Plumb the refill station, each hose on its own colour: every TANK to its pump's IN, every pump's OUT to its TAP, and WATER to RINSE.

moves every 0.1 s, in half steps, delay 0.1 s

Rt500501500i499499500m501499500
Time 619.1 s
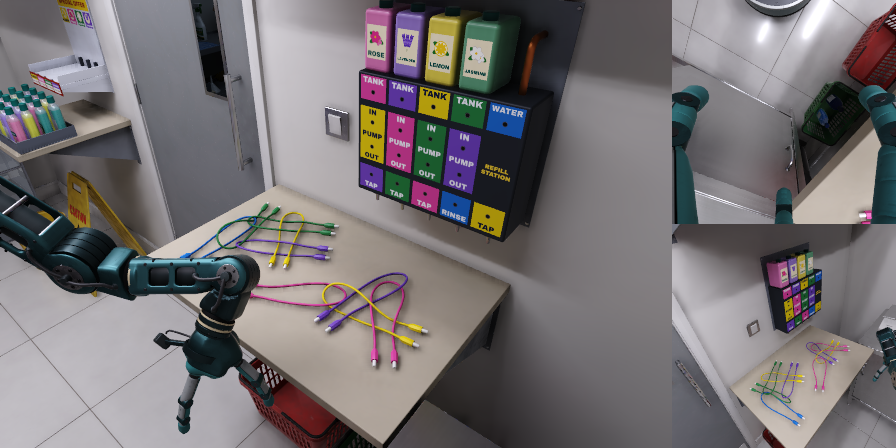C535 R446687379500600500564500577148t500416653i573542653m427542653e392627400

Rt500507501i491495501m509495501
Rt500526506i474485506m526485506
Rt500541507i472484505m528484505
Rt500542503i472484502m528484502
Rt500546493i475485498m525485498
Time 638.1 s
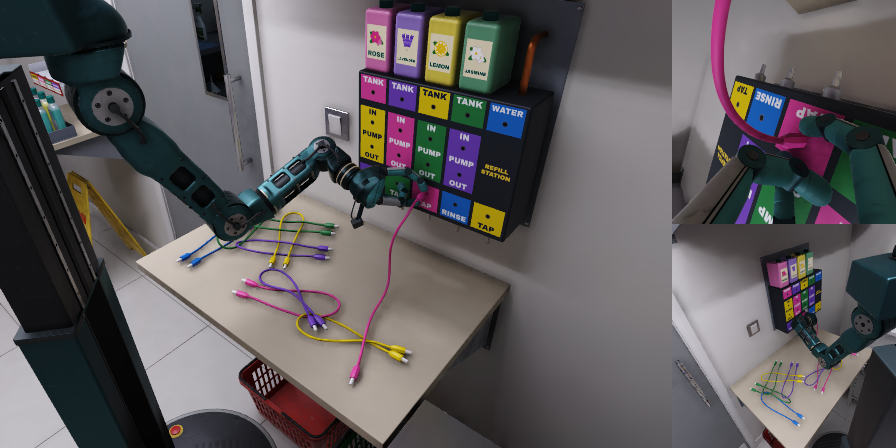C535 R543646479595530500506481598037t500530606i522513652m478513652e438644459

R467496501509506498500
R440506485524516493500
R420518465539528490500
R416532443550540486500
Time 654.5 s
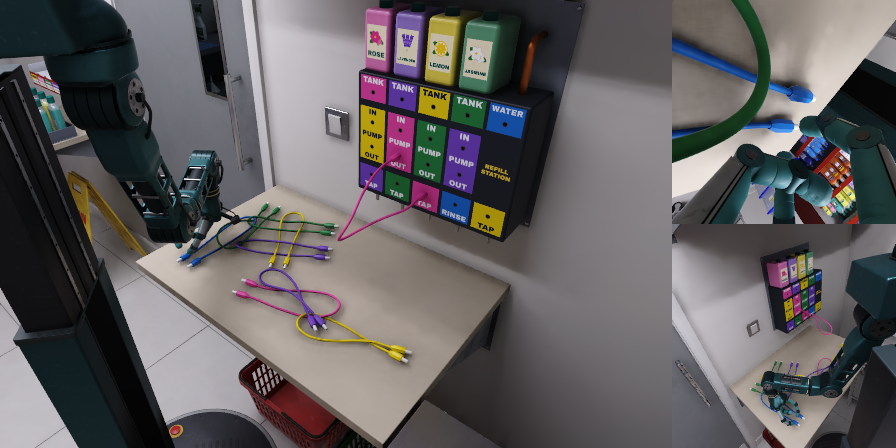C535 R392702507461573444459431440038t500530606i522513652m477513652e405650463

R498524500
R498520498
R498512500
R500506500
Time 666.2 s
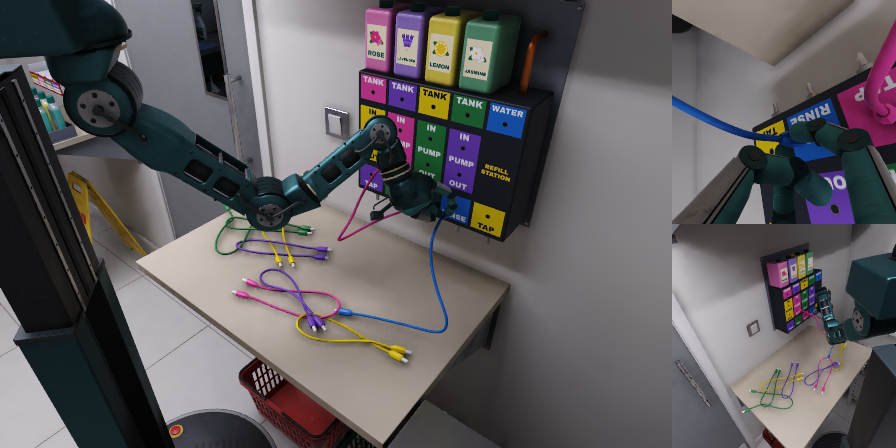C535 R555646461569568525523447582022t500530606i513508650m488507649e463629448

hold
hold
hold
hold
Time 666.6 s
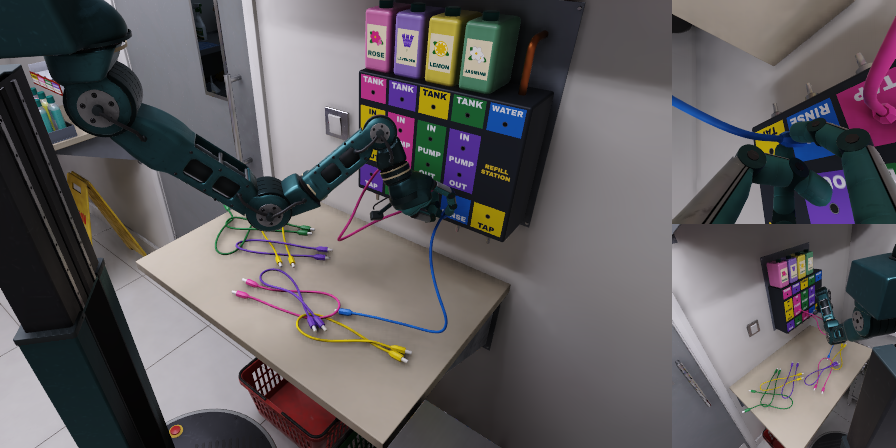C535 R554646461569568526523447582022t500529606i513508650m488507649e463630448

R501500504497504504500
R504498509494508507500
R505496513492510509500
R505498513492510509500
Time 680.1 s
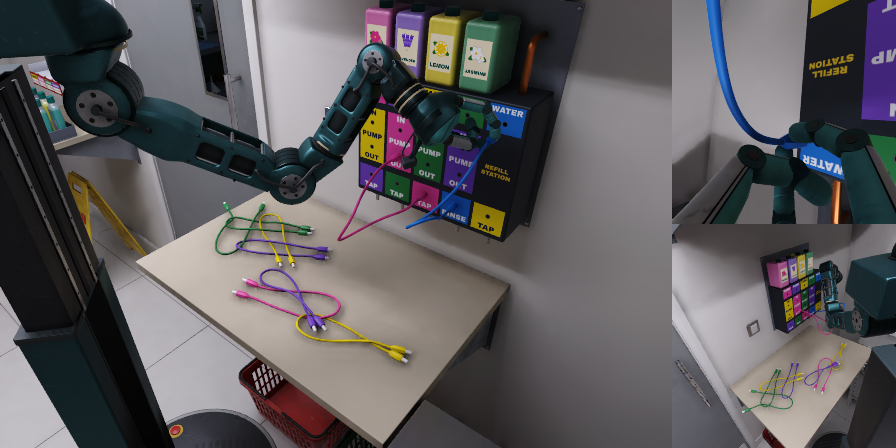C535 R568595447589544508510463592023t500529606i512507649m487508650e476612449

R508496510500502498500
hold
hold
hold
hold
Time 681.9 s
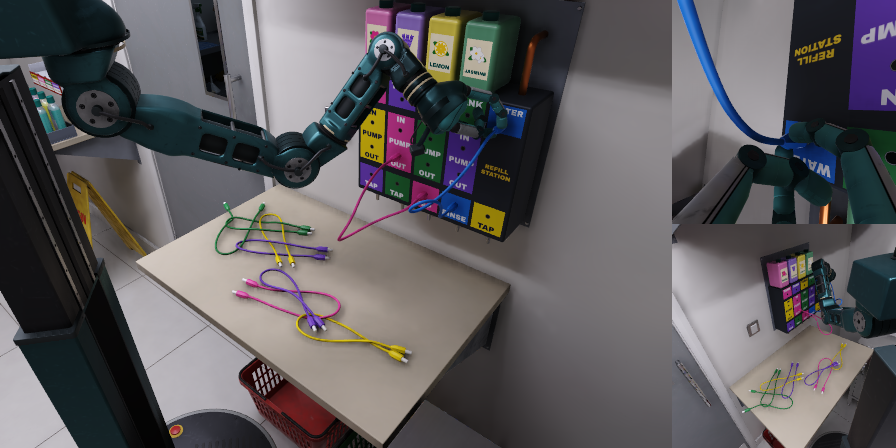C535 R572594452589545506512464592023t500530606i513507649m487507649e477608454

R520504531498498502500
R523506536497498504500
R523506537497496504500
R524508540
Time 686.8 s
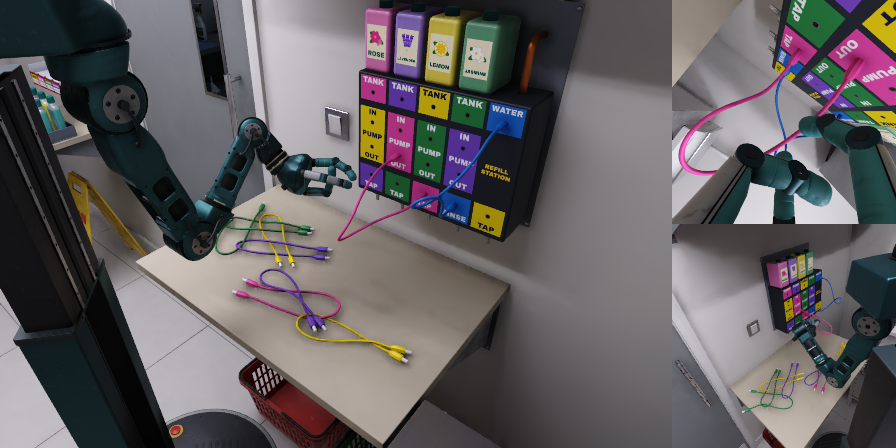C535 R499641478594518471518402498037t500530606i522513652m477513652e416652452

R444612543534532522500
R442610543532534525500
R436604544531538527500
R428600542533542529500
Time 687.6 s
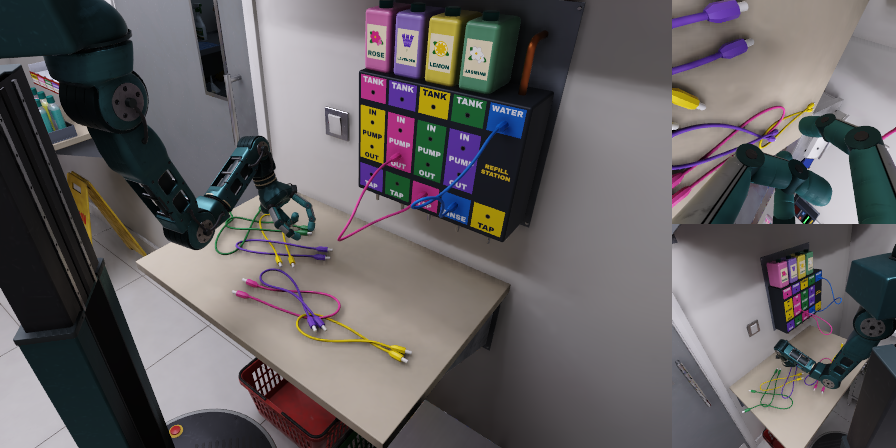C535 R468683495552565444533425443037t500529606i522513652m477513652e416650460

R429568536520542531500
R445556529517534524500
R463540519513524517500
R477524512508516512500
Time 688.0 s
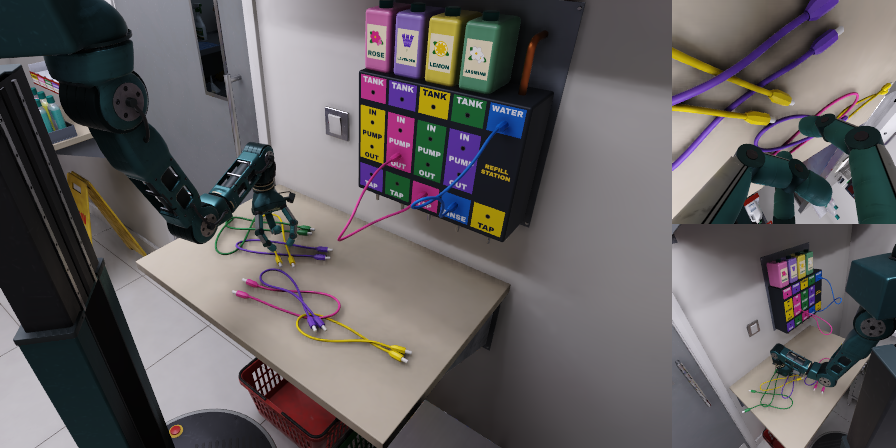C535 R455696501525578443528438427037t500530606i522513652m477513652e417649463

R491512504
R498504502
R500500500
hold
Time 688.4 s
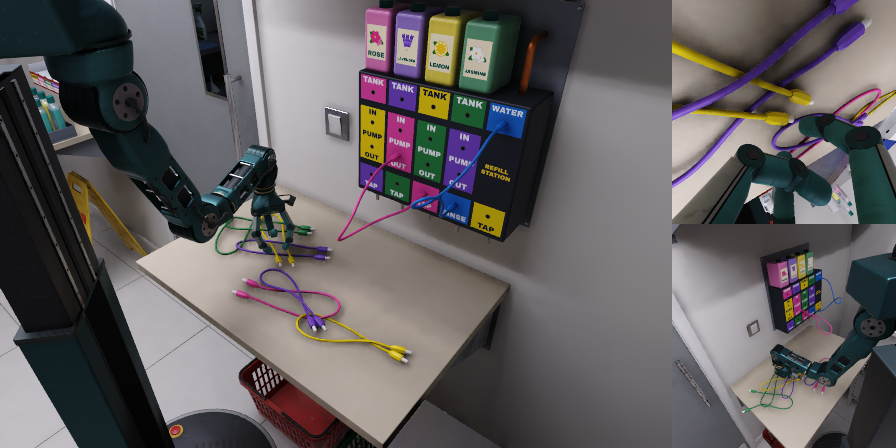C535 R454697502521580443528440425037t500530606i522513652m477513652e417649463

R500500500
R502510500502500500500
R502520502
R500526502502502500500
R500528502
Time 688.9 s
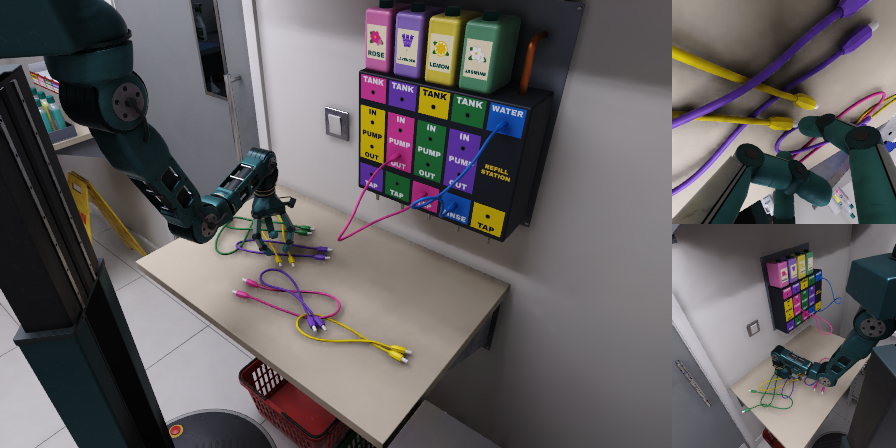C535 R454701503520580444527440425037t500530606i522513652m477513652e417649463

R500528500
R500524500
R502518500
R500512500
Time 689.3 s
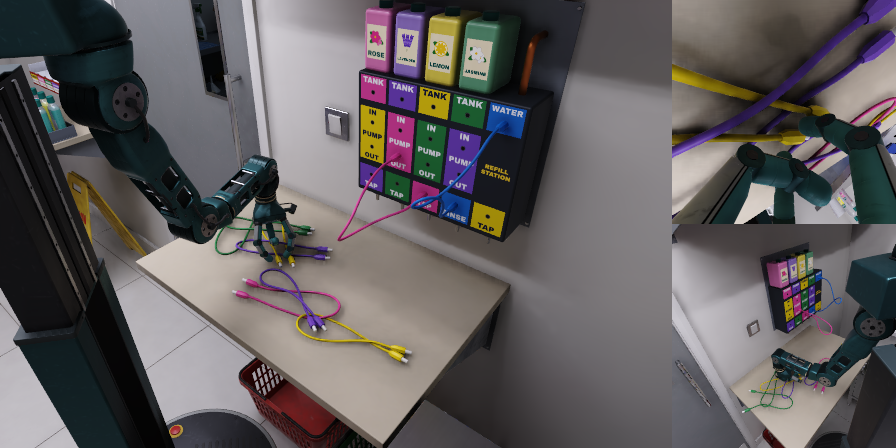C535 R454705503520580444527440424037t500530606i522513652m477513652e417649463

hold
R500502500i501500500
hold
Ri502501501
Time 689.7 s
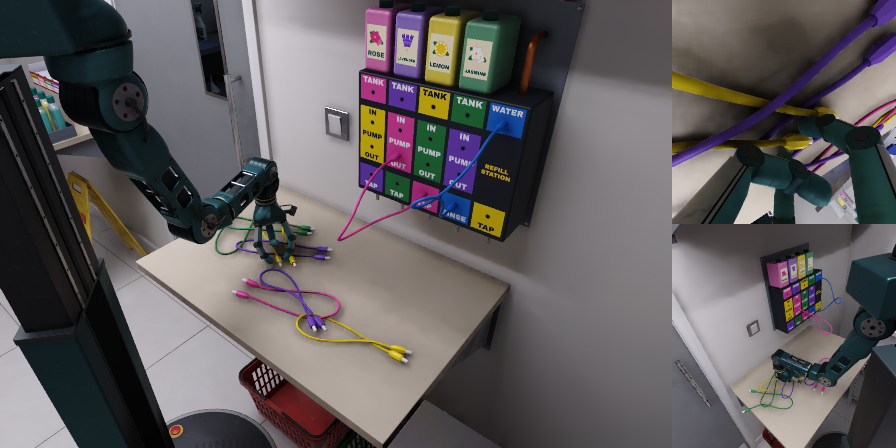C535 R454706503520580444527441424037t500529606i522512652m477513652e417649463

hold
Rm509495500
Ri490494500m520489493
Ri479488490m513492494
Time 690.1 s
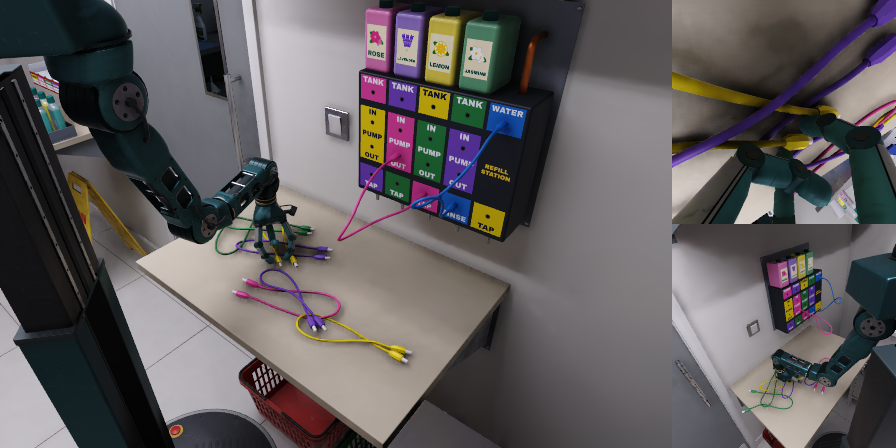C535 R454706503520580444527440424032t500530606i521512653m483510652e417649463

Ri477487487m513492498
Ri477487485m521488485
Ri478487484m522487483
hold
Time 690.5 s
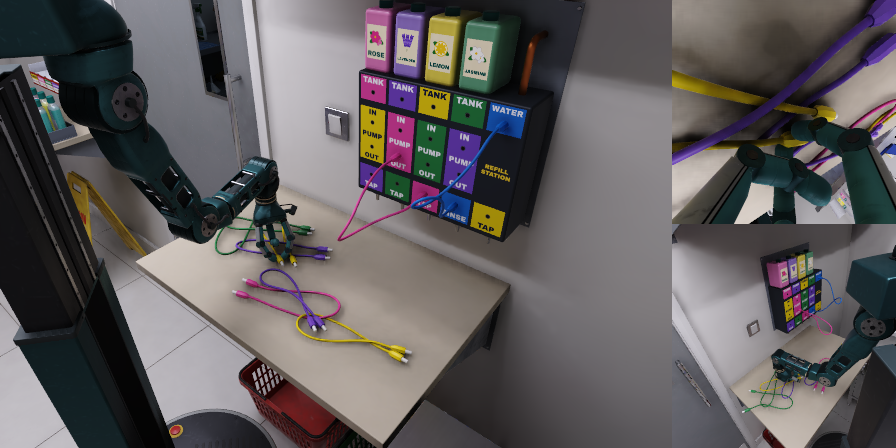C535 R454706503520580444527440424023t500529606i515509651m490506649e417649463

Ri477487484m520489485
Ri476486484m518490486
Rm518490487
hold
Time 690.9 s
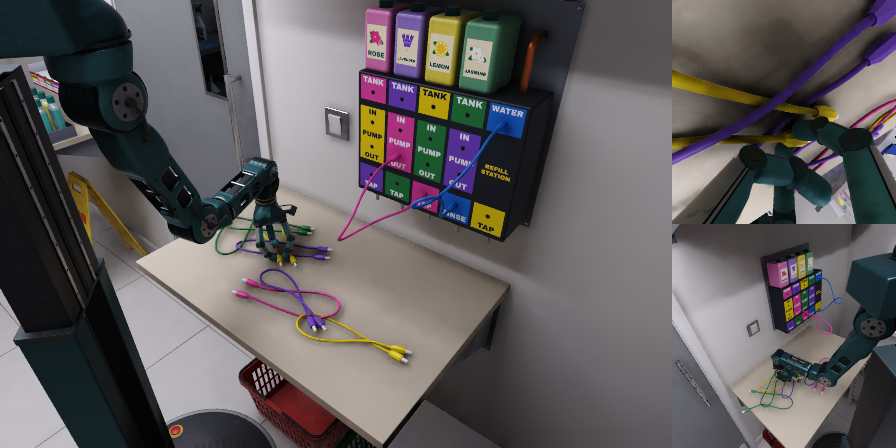C535 R454706503520580444527441424023t500529606i516509651m490506648e417649463

hold
R503486505501498496500
R506470511504492493500
R513454525513480478500
R518446539522466466500
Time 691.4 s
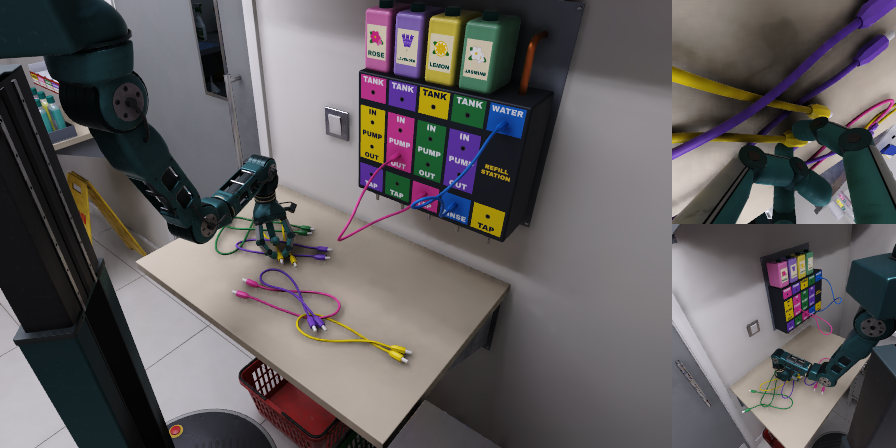C535 R455702504525581447528441424023t500530606i516509651m490506648e416650462

R521438547526456454500
R521432554525452450500
R518422553524450446500
R514414552522450445500
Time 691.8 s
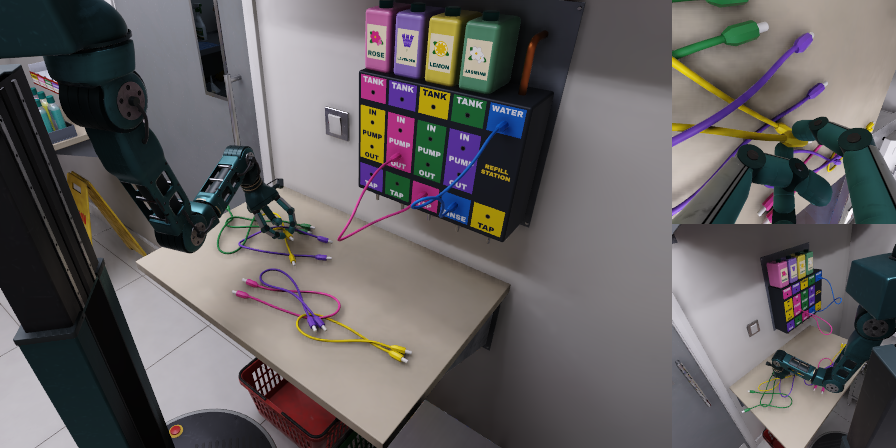C535 R460691514559575470532445423023t500529606i516509651m490506648e411652456

R507402546518452443500
R500392541515452440500
R491384533513454439500
R484378525509456439500
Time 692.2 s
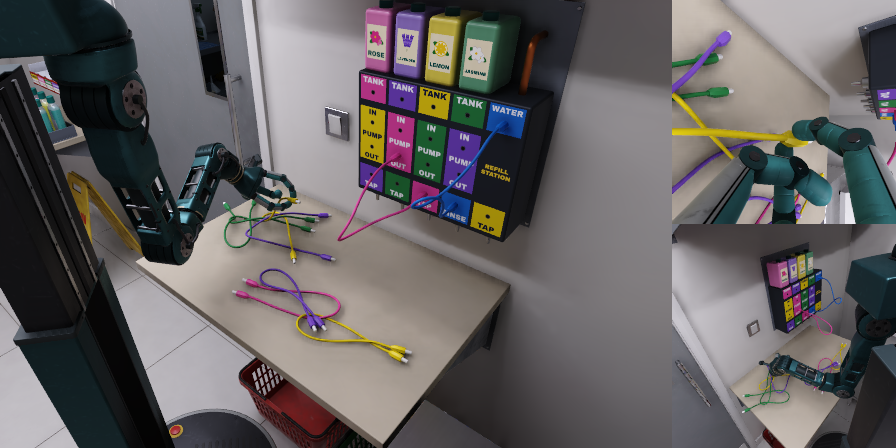C535 R462667526590542509536440429023t500530606i516509651m490506648e405654445

R480374518503460437500
R478376510497466436500
R479378502490472432500
R485380495480480432500
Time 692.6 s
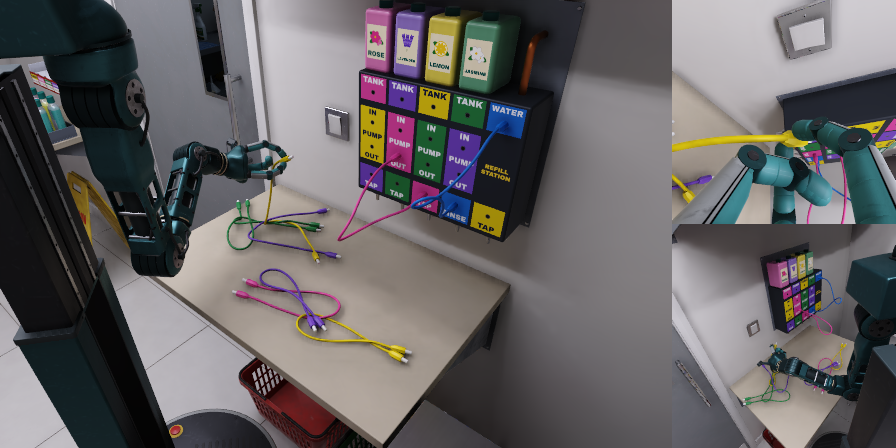C535 R458640529594500535524427436023t500530606i516509651m490506648e404655437

R502394492468494436500
R520406494459510442500
R543422499456532456500
R559430502461552469500
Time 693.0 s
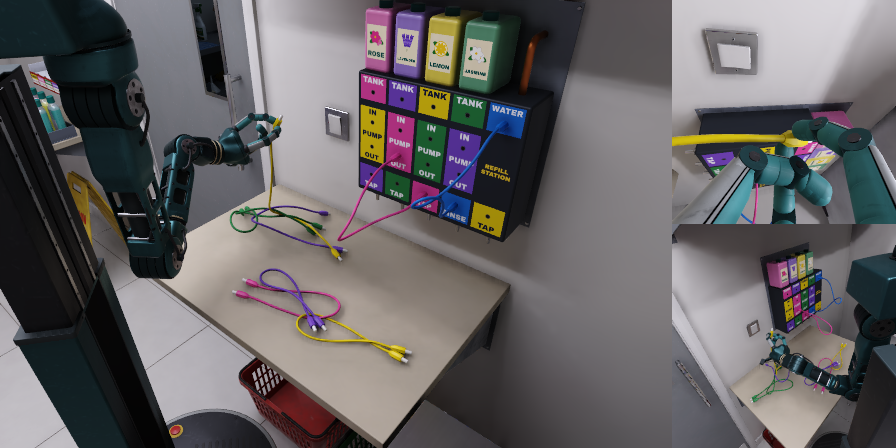C535 R459618528586470541489410457023t500529606i516509651m490506648e404654444

R561428501473566484500
R548420494487574493500
R524410485503576496500
R503404478513572497500
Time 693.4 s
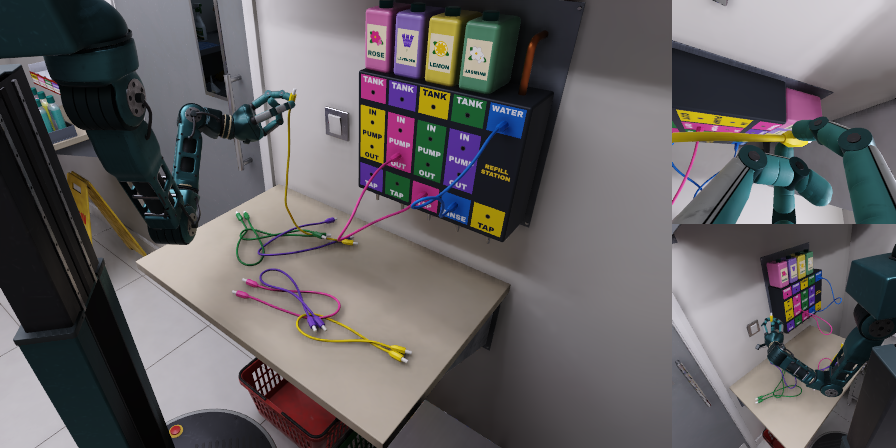C535 R471603526593465503466407484023t500530606i516509651m490506648e406646473

R485410476517562495500
R478424477517548495500
R481448484513532495500
R486468489509520496500
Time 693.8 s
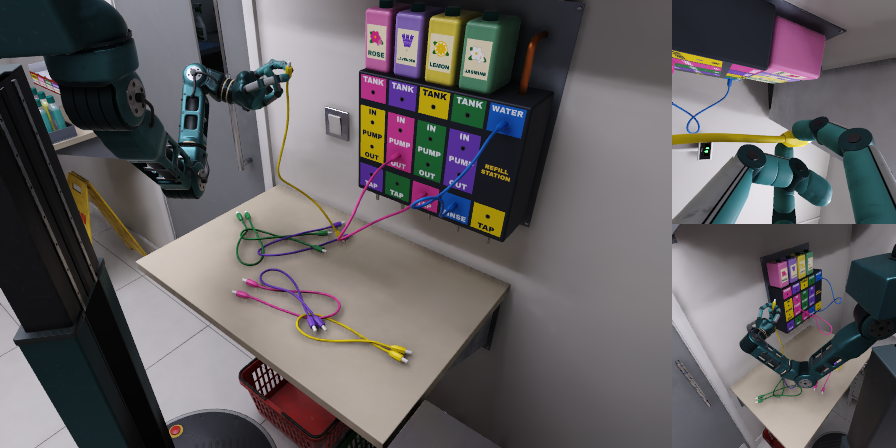C535 R468587521587464466458410489023t500529606i516509651m490506648e407635489

R493486494
hold
hold
R500500500
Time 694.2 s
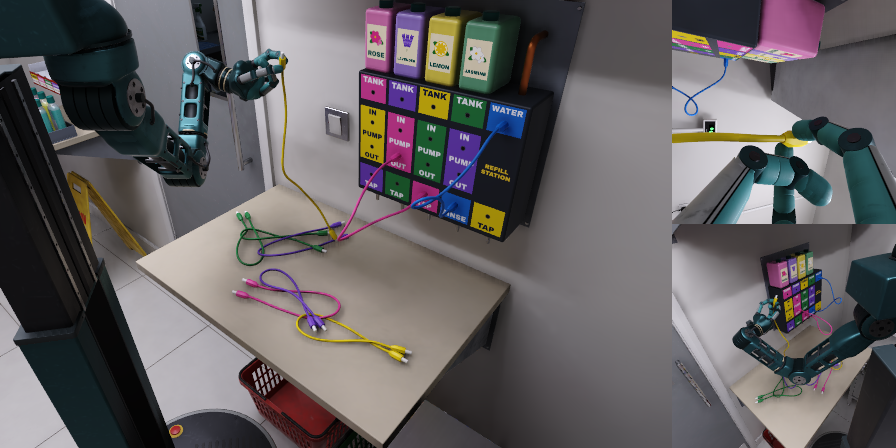C535 R466583520583464457456411489023t500530606i516509651m490506648e407632493

hold
hold
hold
hold
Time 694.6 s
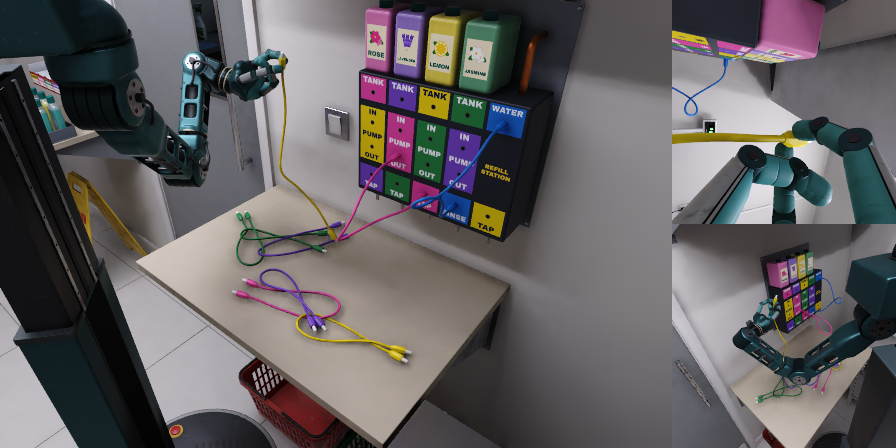C535 R466583520583464457456411489023t500530606i516509651m490506648e407632493

hold
hold
hold
hold
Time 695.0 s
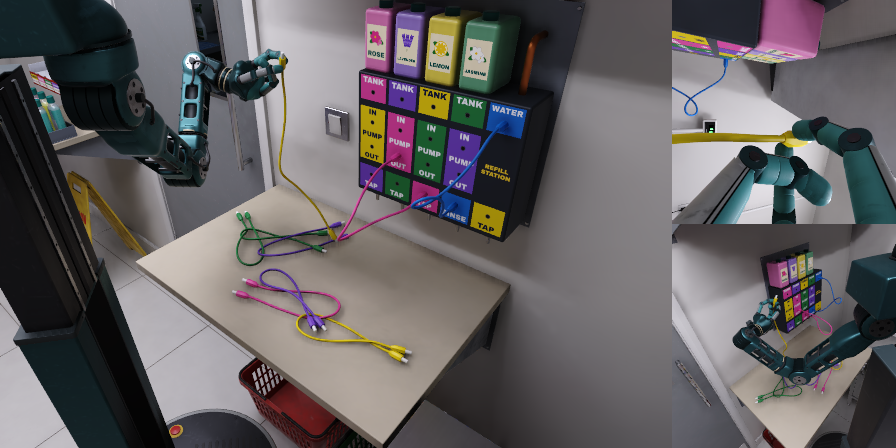C535 R466583520583464457456411489023t500529606i516509651m490506648e407632493

hold
hold
hold
hold
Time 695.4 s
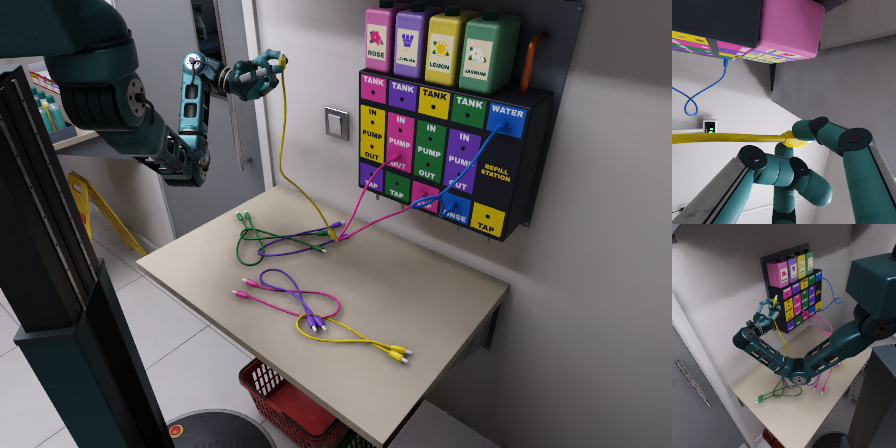C535 R466583520583464457456411489023t500530606i516509651m490506648e407632493

hold
hold
R511502488499504496500
R525504470498510491500
R545508442497516485500
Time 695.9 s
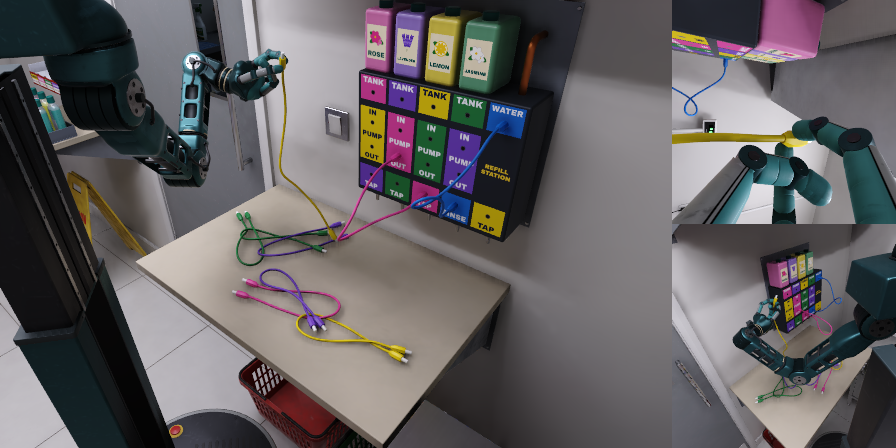C535 R466583519582463456455411490022t500529606i516509651m490506648e408632493

R558512418495520476500
R567512396492524472500
R566512381486526470500
R559512374481526474500
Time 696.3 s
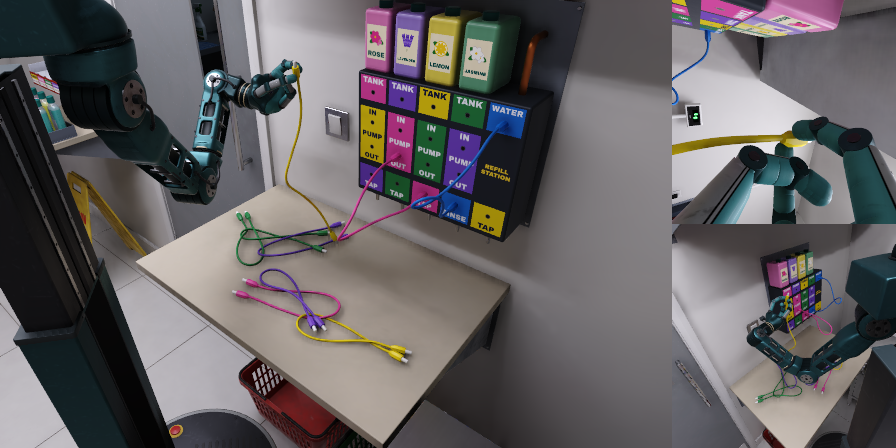C535 R479585500566447446439421503023t500530606i516509651m490506648e417642478

R551514372477524475500
R544514368472524480500
R538514367468524485500
R533516364465524493500
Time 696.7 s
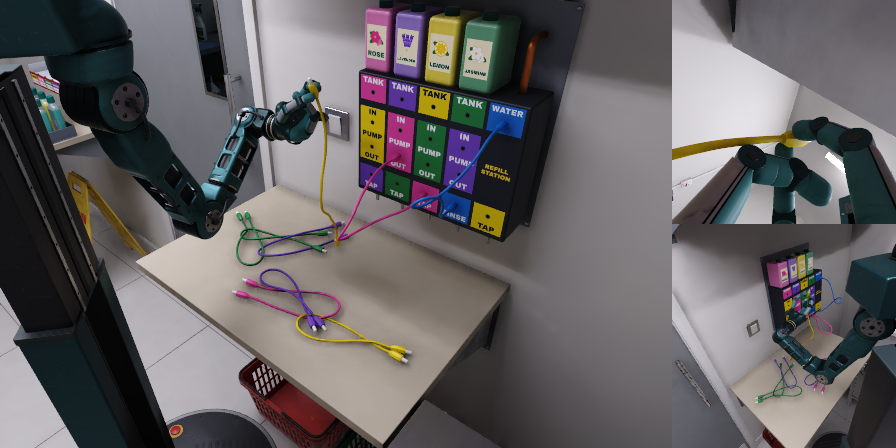C535 R489587474546428448430435528023t500530606i516509651m490506648e419650457

R531522363461526502500
R530530365458526514500
R532538370460526524500
R536550377464526535500
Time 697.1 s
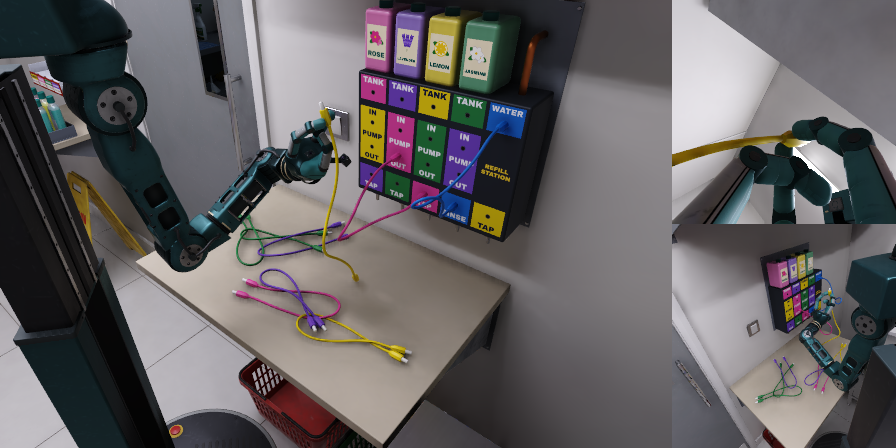C535 R495591446541417463439445557023t500530606i516509651m490506648e410654440

R543562384468526546500
R549572394475524552500
R553578403480522555500
R559586412486518558500
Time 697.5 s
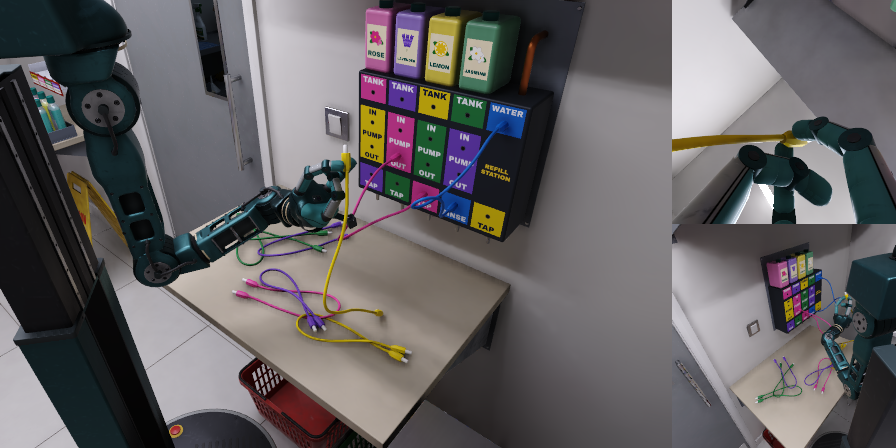C535 R505604423560425472468445577023t500530606i516509651m490506648e403655435

R564592421492514560500
R568596430495510560500
R572598441495506560500
R578600451497500561500
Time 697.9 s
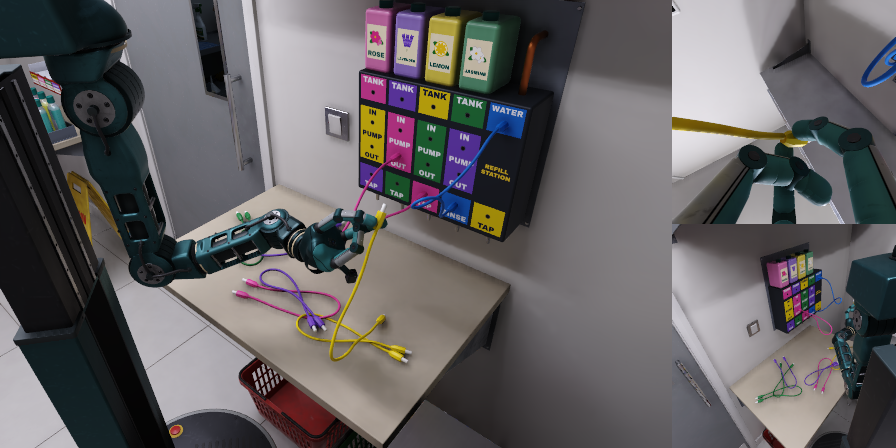C535 R518624407583453470498444583022t500529606i516509651m490506648e407655435

R580600462501494562500
R583600475503486562500
R586600488501478562500
R591596503502466560500
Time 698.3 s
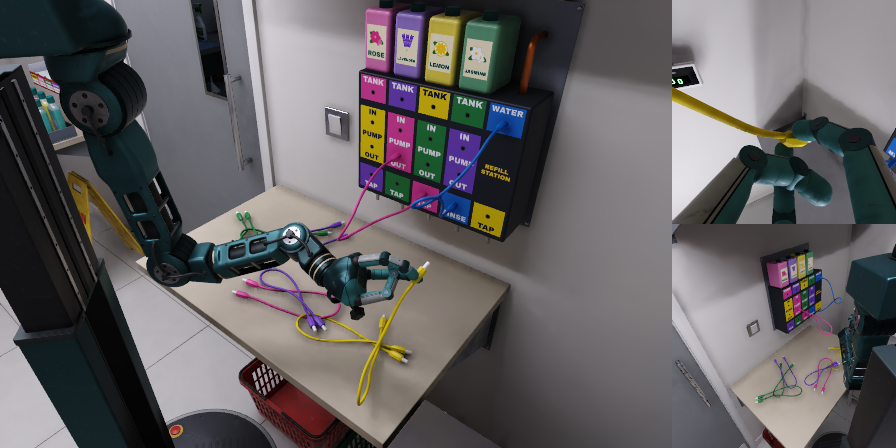C535 R535646400597491476516448584023t500530606i516509651m490506648e419653434

R593590513502456558500
R592576519501446551500
R584558528498444540500
R554524556491462525500
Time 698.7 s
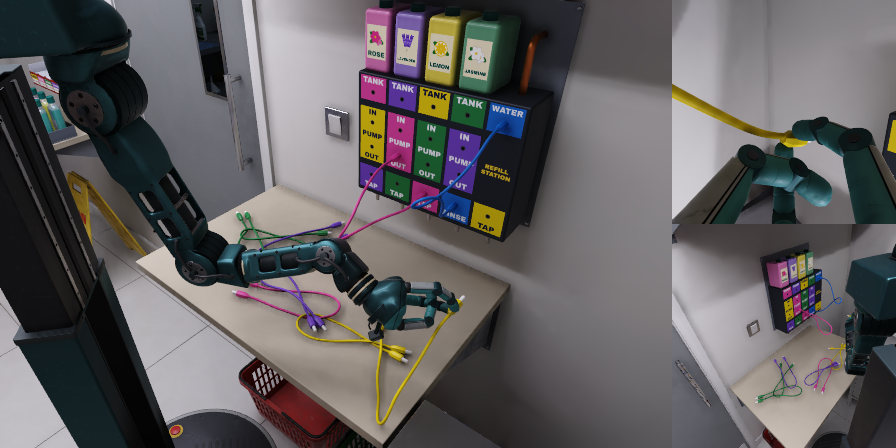C535 R552663403597524502510452587023t500530606i516509651m490506648e433649429

R522492588483486515500
R509456610476502507500
R516430616473510501500
R526424610478510497500
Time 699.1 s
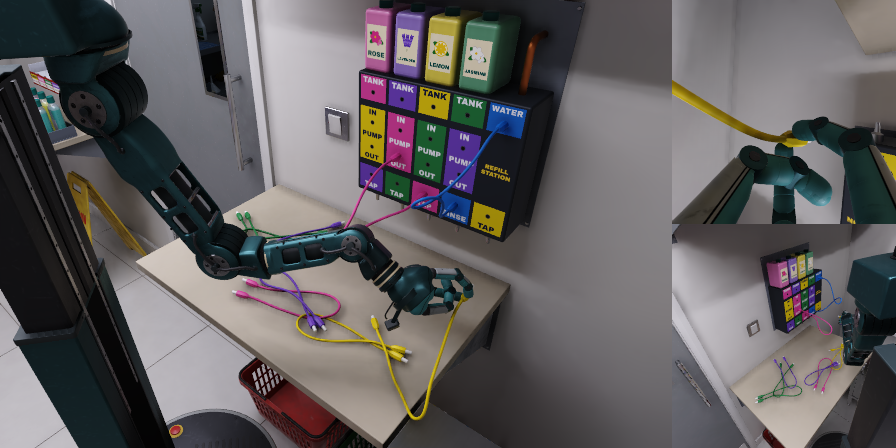C535 R560661422592538512503464593023t500530606i516509651m490506648e443645435

R534434601482506498500
R534450581488502498500
R529466565492500498500
R523478548494500499500
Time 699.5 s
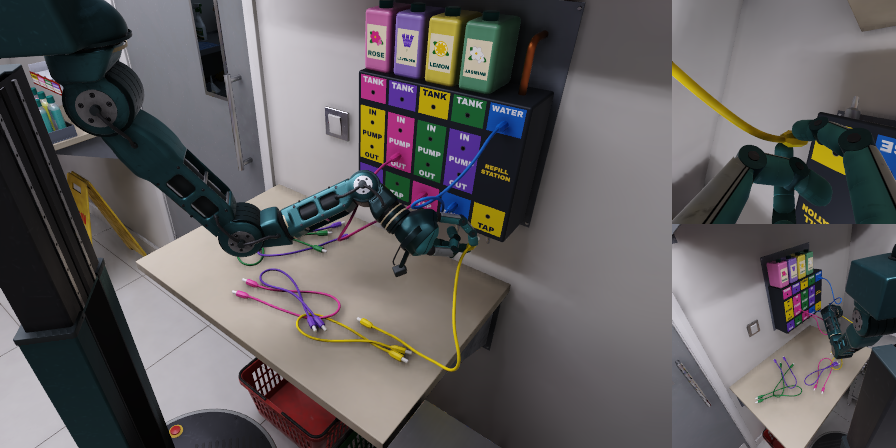C535 R566649440593537503506475597023t500530606i516509651m490506648e451639445

R518484541
R513494527
R509498516
R507500506
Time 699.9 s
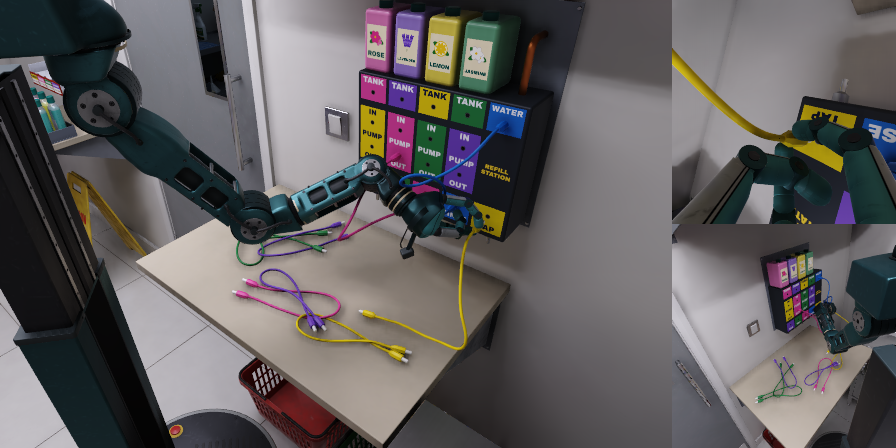C535 R569646448593537503506477597022t500529606i516509651m490506648e455636448

R504500501498500500500
hold
hold
hold
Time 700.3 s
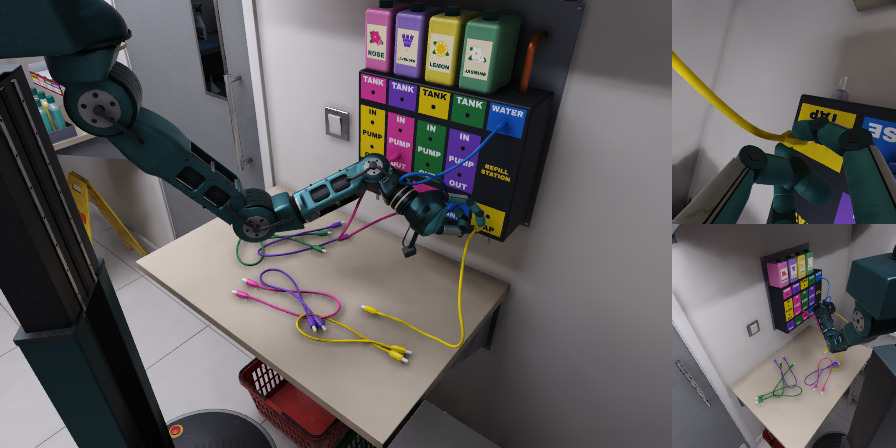C535 R570646448593536503506478597023t500530606i516509651m490506648e455636448

hold
R502502502
hold
hold
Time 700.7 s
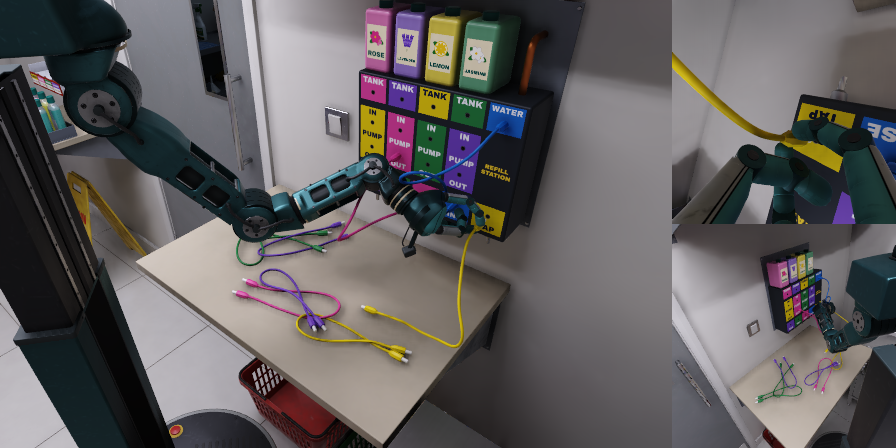C535 R570646448593536503506478597023t500530606i516509651m490506648e455636448

hold
hold
hold
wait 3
R505500507500502502500
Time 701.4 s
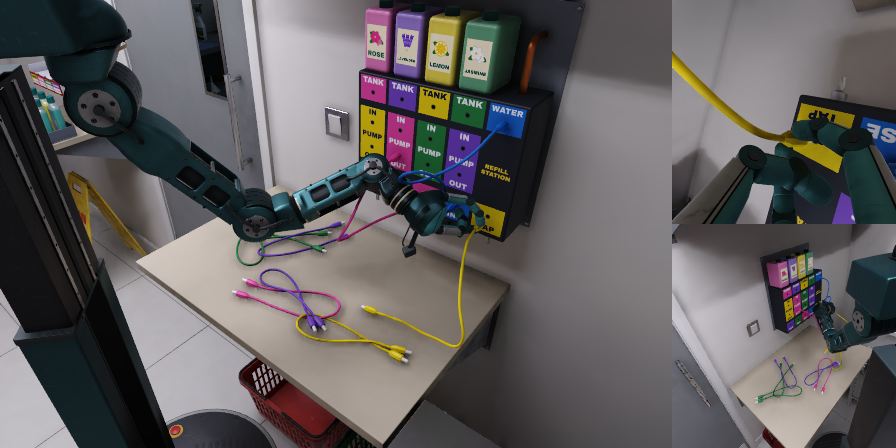C535 R570646448593536503506478597023t500530606i516509651m490506648e455636448

R507498514497504504500
R511498517
R511500517
R509502514
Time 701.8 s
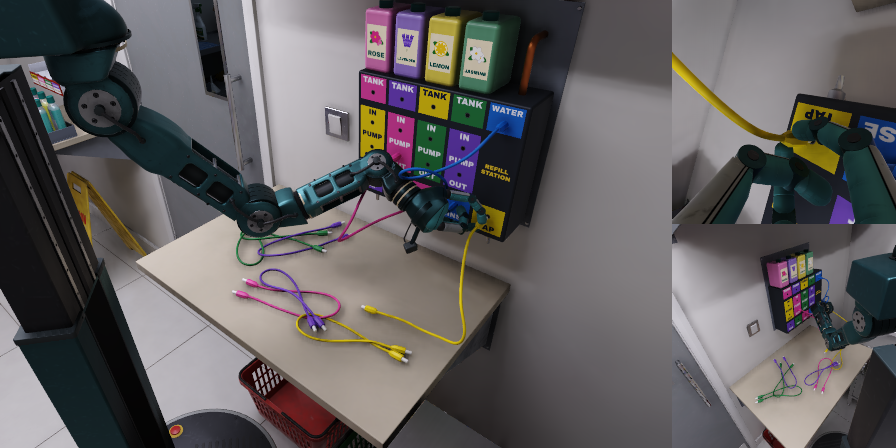C535 R572646451593538501508479597022t500529606i516509651m490506648e457634450

R510500512
R510500512
R508500512
hold
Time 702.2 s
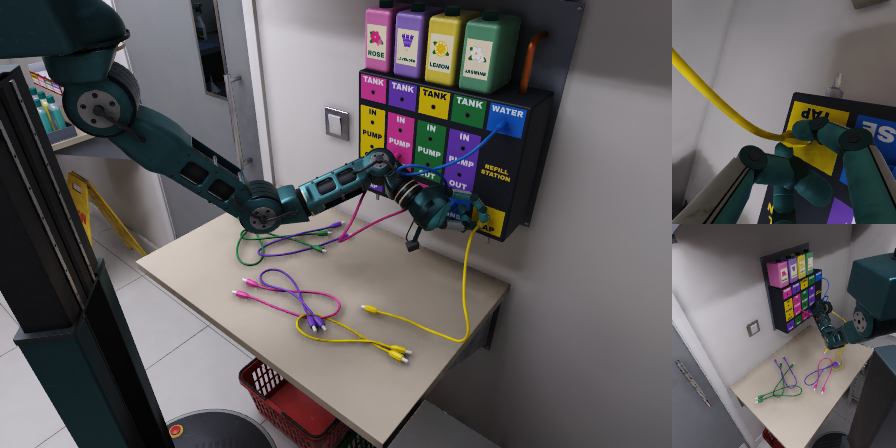C535 R572646452593538501507479597023t500530606i516509651m490506648e458633451

R508502510500500500500
R508502512
hold
hold
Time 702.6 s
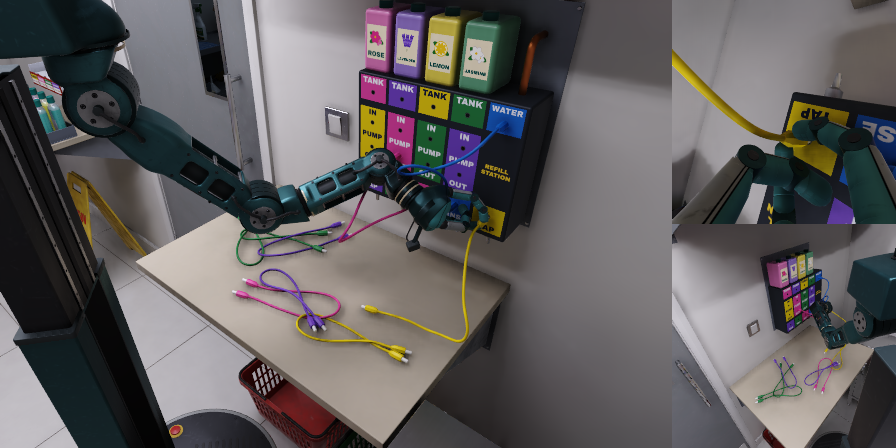C535 R572646452593538502507479597023t500530606i516509651m490506648e458633451

hold
R513502523498498500500
R520502533496498501500
R521500535
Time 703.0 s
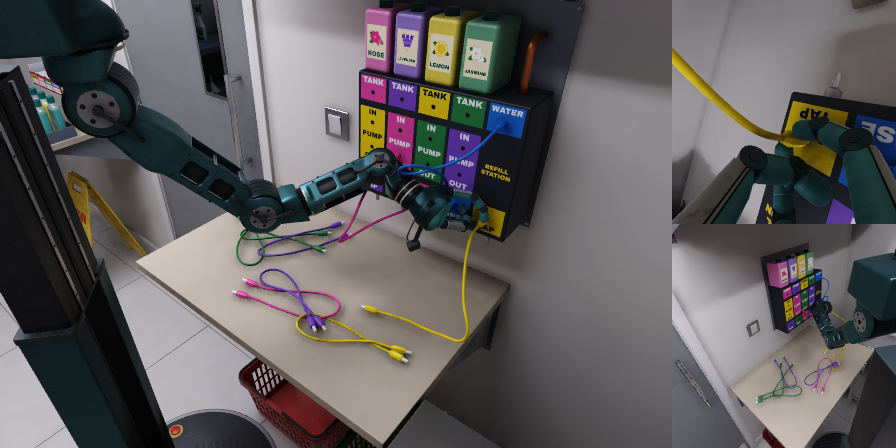C535 R573646453592538502506480598022t500529606i516509651m490505648e459632452

R520502533498498500500
R520504533
hold
R518504532
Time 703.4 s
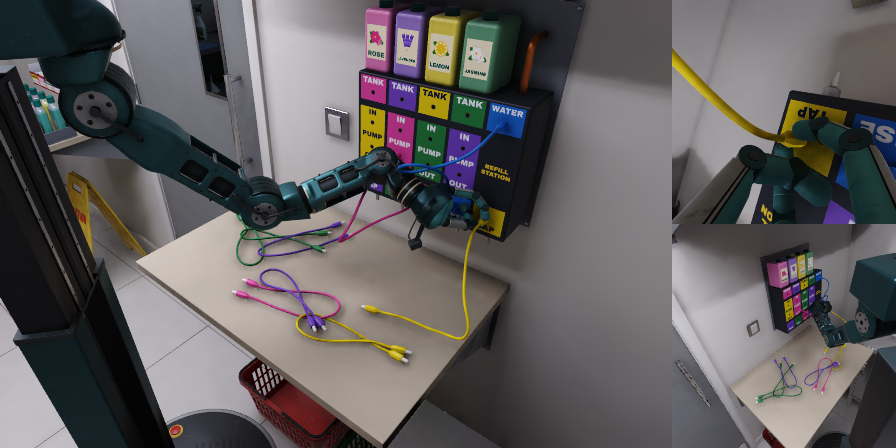C535 R574646453592538502506481598022t500530606i516509651m490505648e460631452

hold
hold
hold
R519502537500500500500
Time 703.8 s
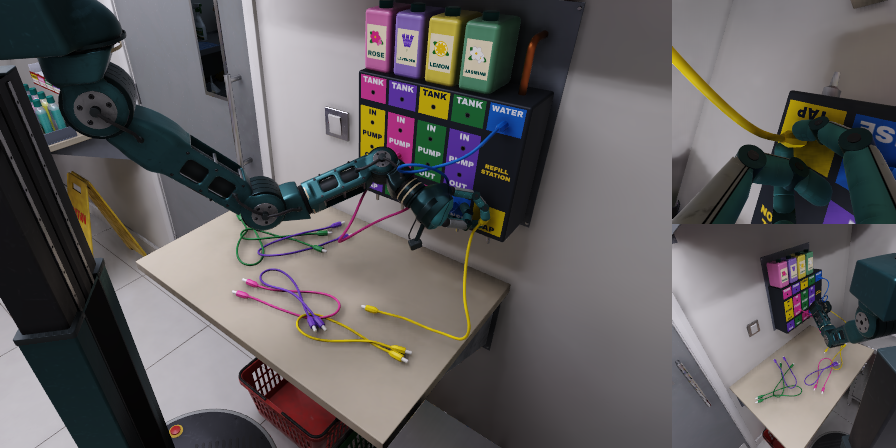C535 R574646453592538502506481598022t500529606i516509651m490505648e460631452

R522502541500500502500
hold
R522502539
hold
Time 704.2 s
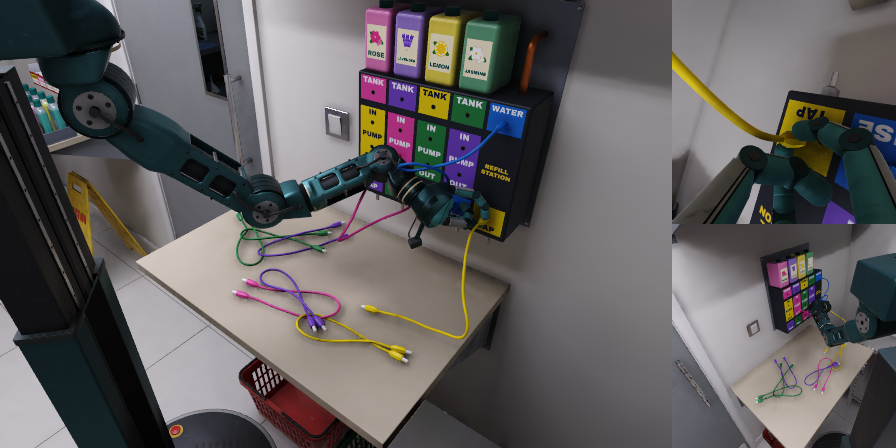C535 R574645454592540502506481598022t500530606i515509650m490506648e461630453

hold
R522504539
R524504542500498498500
R528504543501496496500
R528504543503494496500
